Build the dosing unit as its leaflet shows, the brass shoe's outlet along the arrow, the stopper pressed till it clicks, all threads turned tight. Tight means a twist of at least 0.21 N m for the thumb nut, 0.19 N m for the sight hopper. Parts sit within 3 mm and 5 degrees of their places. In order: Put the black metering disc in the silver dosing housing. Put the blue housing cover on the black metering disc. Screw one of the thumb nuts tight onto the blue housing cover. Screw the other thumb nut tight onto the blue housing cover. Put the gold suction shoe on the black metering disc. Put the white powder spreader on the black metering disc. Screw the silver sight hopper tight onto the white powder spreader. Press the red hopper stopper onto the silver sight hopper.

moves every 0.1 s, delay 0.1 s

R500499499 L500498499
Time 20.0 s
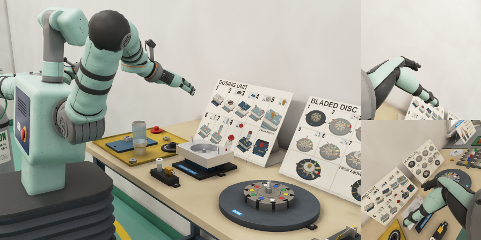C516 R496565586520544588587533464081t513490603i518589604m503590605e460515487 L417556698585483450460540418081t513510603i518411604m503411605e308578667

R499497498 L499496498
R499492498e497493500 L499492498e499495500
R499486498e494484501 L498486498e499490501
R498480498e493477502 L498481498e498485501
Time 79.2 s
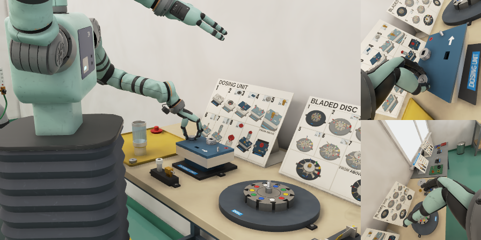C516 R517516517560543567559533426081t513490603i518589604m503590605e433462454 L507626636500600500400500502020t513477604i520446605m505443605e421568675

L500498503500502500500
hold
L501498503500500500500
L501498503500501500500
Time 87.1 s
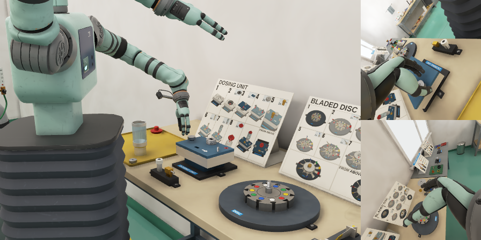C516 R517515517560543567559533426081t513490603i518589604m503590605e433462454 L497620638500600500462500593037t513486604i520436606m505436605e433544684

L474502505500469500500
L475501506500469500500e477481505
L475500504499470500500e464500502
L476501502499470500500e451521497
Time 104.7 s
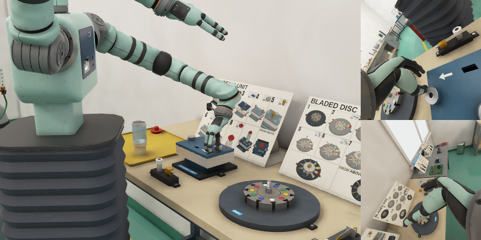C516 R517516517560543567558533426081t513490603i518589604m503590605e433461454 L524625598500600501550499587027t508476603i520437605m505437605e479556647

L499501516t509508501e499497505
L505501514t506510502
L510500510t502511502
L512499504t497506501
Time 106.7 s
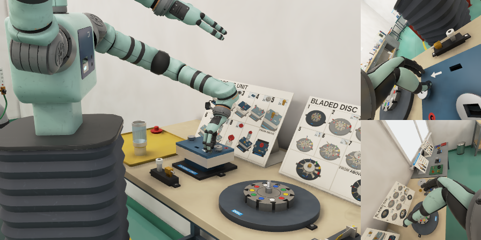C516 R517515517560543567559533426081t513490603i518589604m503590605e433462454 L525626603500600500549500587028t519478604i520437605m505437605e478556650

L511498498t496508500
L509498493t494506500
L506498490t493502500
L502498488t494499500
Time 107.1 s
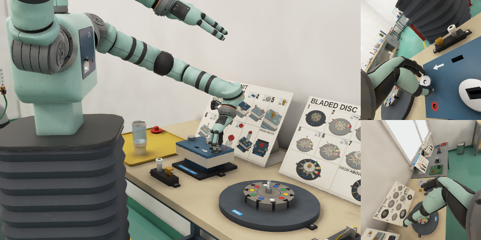C516 R517516517560543567558533426081t513490603i518589604m503590605e433462454 L530626603500600500549500587040t517490605i520437605m505437605e480556645

L498498487t495495500
L494499488t497493499
L489499490t499490499
L486499495t502489499e496498509
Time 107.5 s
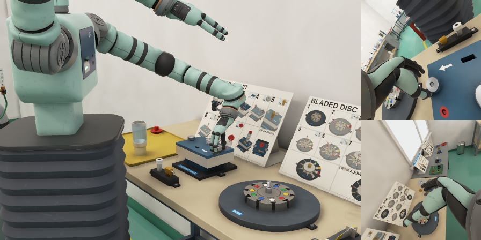C516 R517516517560543567558533426081t513490603i518589604m503590605e433462454 L529626598500600500549500587042t508492604i520437605m505437605e481556643

L485498500t506489500
L486498505t510490500
L487499510t513494501
L492500514t513500501
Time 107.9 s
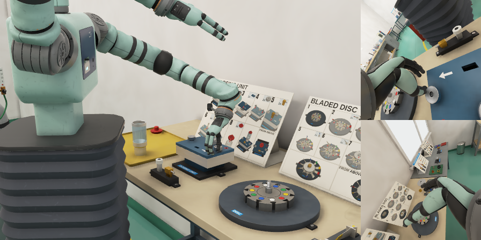C516 R517516516560543567558533426081t513490603i518589604m503590605e433462454 L525625598500600501550499587027t506477602i520437605m505437605e479555647

L498501516t511505502
L505501514t507508502
L509501510t503510502
L511500504t499508501
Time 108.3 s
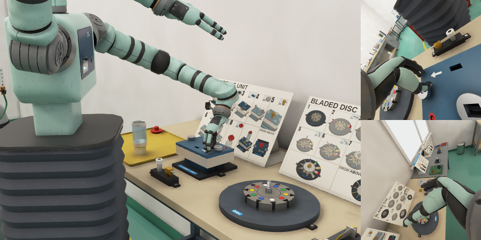C516 R517515517560543567559533426081t513490603i518589604m503590605e433462454 L525626603500600500549500587028t520478604i520437605m505437605e478555650

L510499499t496507500
L505498498t495505500
L501497498t494502500
Lt494500500
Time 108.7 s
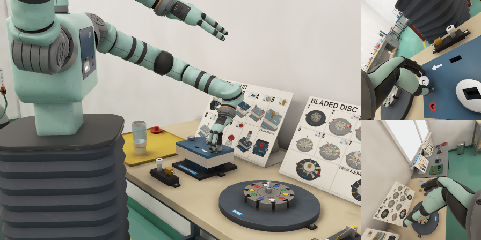C516 R517516517560543567558533426081t513490603i518589604m503590605e433462454 L529626604500600500549500587038t517487605i520437605m505437605e480556646

Lt495498500
Lt495497500
Lt496496499
Lt497495499
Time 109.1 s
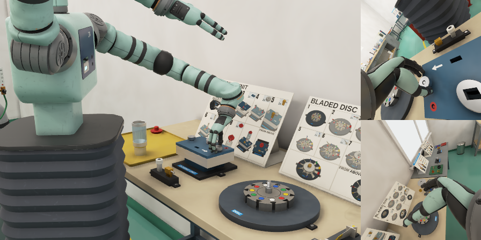C516 R517515517560543567559533426081t513490603i518589604m503590605e433462454 L529626604500600500549500587038t513488605i520437605m505437605e480555646

hold
L500498496t498495499
L503498492t498494500
L504498489t498493500
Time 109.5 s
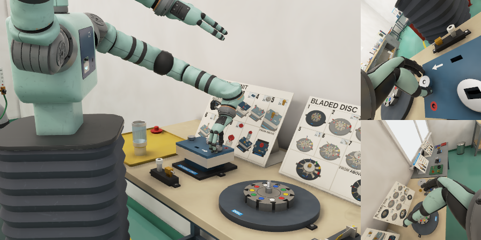C516 R517515518560543567558533426081t513490603i518589604m503590605e433462454 L530626603500600500549500587039t512488604i520437605m505437605e481556645

L501498487t499492499
L495498487t500491499
L490498488t502490499
L487499493
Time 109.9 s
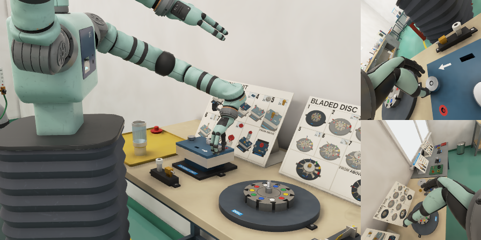C516 R517516517560543567558533426081t513490603i518589604m503590605e433462454 L529626598500600500550500587036t507485604i520437605m505437605e481556644

L485499499t506492499
L485499504t508495500
L488499509t508499500
L492500512t508503501
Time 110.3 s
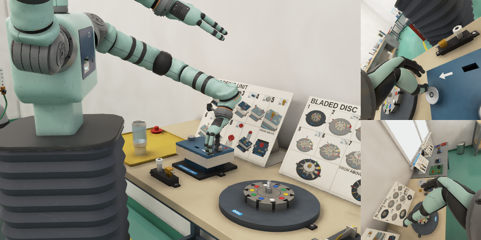C516 R517516517560543567559533426081t513490603i518589604m503590605e433462454 L525626597500600501550499587026t510475603i520437605m505437605e479556647

L498501514t506506501
L503500513t503508502
L507500511t500510502
L510499506t497511502
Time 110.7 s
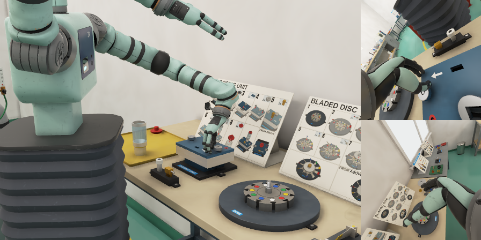C516 R517515517560543567559533426081t513490603i518589604m503590605e433462454 L524626603500600500549500587027t519476603i520437605m505437605e477556650

L511499502t495511501
L511499497t493508500
L509498492t492505500
L505498489t494501500
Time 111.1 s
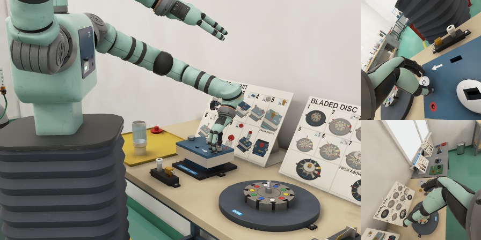C516 R517516518560543567558533426081t513490603i518589604m503590605e433462454 L529626603500600500549500587040t516489605i520437605m505437605e480556646

L500498487t495498500
L495498488t497496500
L491498490t499494500
L488499494t502492500e497498507
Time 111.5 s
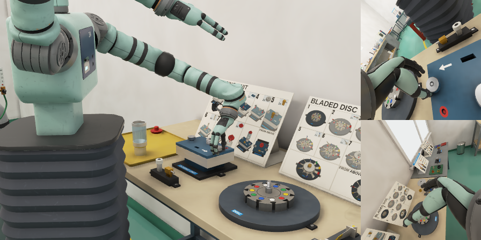C516 R517516517560543567558533426081t513490603i518589604m503590605e433462454 L530626598500600500549500587042t508492604i520437605m505437605e481556643

L486499499t505490500
L486499503t509490500
L487499509t513492500
L488499511t515497500
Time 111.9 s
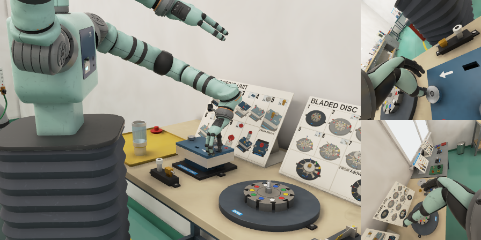C516 R517516517560543567558533426081t513490603i518589604m503590605e433462454 L525626597500600501550499587030t504480603i520437605m505437605e480556647

L489500511t513503501
L494501511t508506501
L501500513t499505501
L506499513t495505501
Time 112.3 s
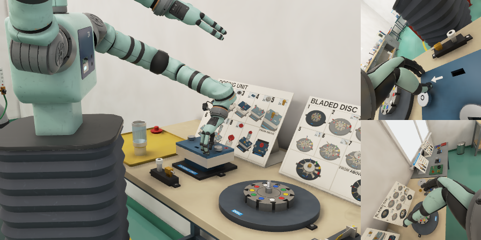C516 R517515518560543567559533426081t513490603i518589604m503590605e433462454 L522626602500600500549500587031t519480604i520437605m505437605e477556651

L510498510
L513498506
L515498501
L512498499
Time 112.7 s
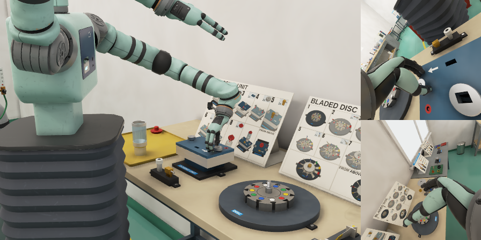C516 R517516517560543567558533426081t513490603i518589604m503590605e433462454 L527626606500600500549500587034t513484605i520437605m505437605e478555649

L505498500t499500500
hold
hold
L499499500
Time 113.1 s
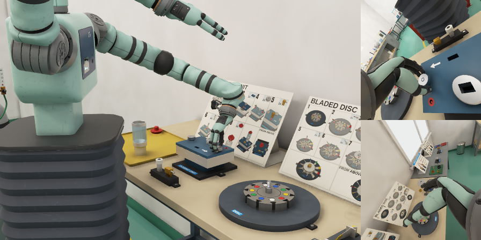C516 R517516517560543567558533426081t513490603i518589604m503590605e433462454 L530626606500600500549500587035t513484605i520437605m505437605e480555646

hold
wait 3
L499498499
hold
hold
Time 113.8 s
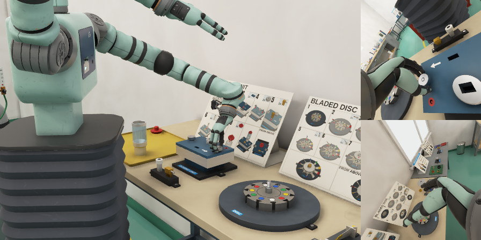C516 R517516517560543567558533426081t513490603i518589604m503590605e433462454 L530626605500600500549500587035t513484605i520437605m505437605e480555646

hold
L499498500500492500500
L499498500500482500500
L498499500500469500500
L498499501500458499500e477496534
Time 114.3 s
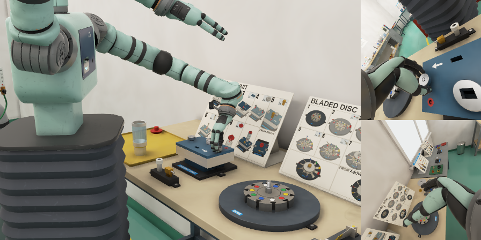C516 R517516517560543567558533426081t513490603i518589604m503590605e433462454 L530626605500600501538499593035t513484605i520437605m505437605e478556649

L498498501499454499500
L498499501499453499500
L499499500500456499500
L499499499499460499500
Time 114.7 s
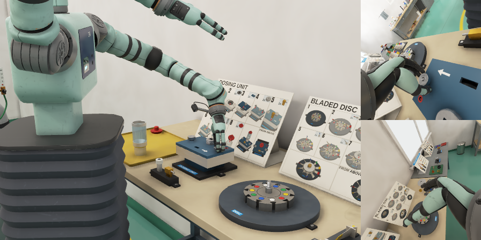C516 R517515517560543567559533426081t513490603i518589604m503590605e433462454 L530626606500600501472499596035t513484605i520437605m505437605e469553662

L498499498499462500500e491498509
L498498497499461500500
L499498499500458499500
L500498500500455499500
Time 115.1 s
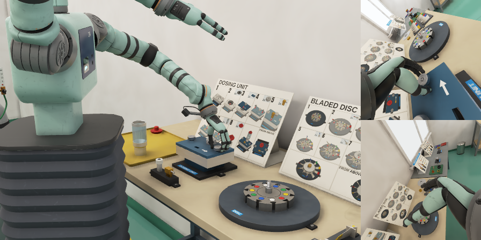C516 R517516517560543567558533426081t513490603i518589604m503590605e433461454 L529626605499600500423499563035t513484605i520437605m505437605e464552667

L500498501500452498500
L500498501501451499500
L500499500501455499500
L499500499502467499500
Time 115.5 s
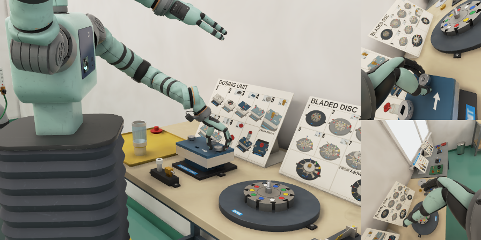C516 R517515517560543567559533426081t513490603i518589604m503590605e433461454 L530626606499600499400499498035t513484605i520437605m505437605e458568661

L498499500502479500500
L498499500501490500500
hold
hold
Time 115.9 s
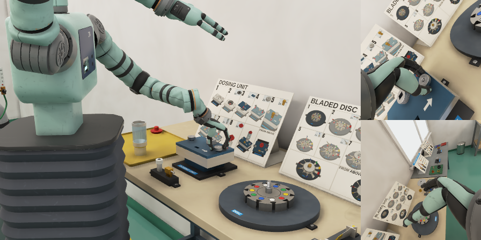C516 R517516517560543567558533426081t513490603i518589604m503590605e433461454 L530626605500600499407500464035t513484605i520437605m505437605e457575653

hold
hold
L501498500
L502498500t500497500i500502500m500502500
